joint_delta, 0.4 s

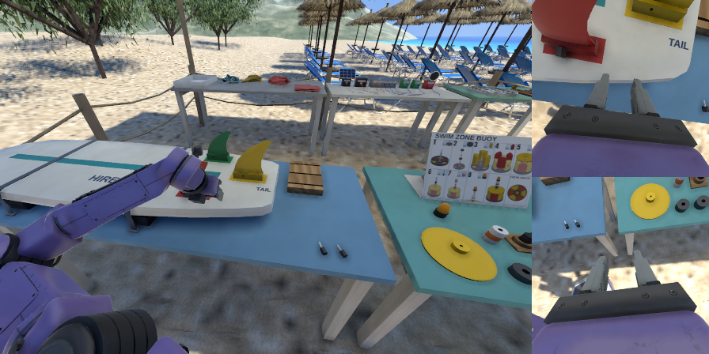R joints 132 99 89 132 73 103 -19, 401 -324 295, 58 27 -77, 42 -91 0, 45. L joints 118 101 81 134 38 107 20, 432 418 183, 51 20 -84, 38 -93 0, 40. Torso joints 596. Base. Head 30 36. Camera 125 44 588, 69 41 -59, 51 -86 0

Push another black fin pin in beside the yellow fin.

R500500500500501500499500 L488253466503448548756500 B500500500
